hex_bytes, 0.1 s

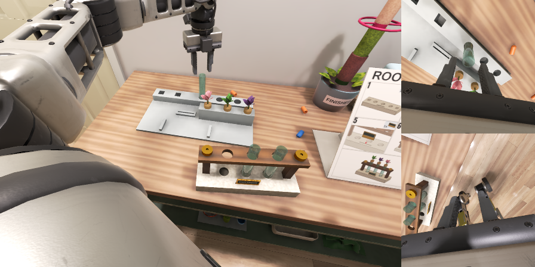R 319 249 86, 0 100 0, 51 0 -86, 36. L 5 322 578, 0 100 0, 95 0 33, 42. Base. Head 40 49. Camera 479, 0 76 66, 100 0 0

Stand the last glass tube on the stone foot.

800800800800800800ABA7FC8018068047F87F99DF800800800800800
